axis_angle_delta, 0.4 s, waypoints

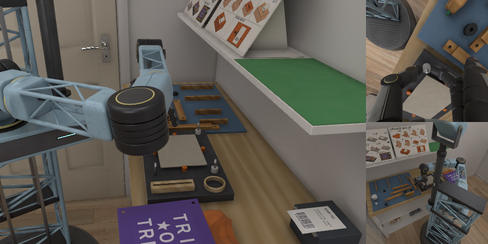R 136 459 71, 0 0 -100, -8 100 0, 16, tips 0 -22 176, 30 102 174, 0 18 178, -30 95 176. Base. Camera 1039 -95 621, -70 55 -45, 60 80 4

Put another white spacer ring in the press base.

position: 0.0 0.0 -1.0; rotation: 0.87 0.40 -0.28 0.3; gripper: 0.2; thumb: 0.0 0.6 -0.2; index: 0.0 0.6 -0.5; middle: 0.0 -0.9 -0.3; ring: 0.0 0.0 0.0
base: 0.0 0.0 0.0
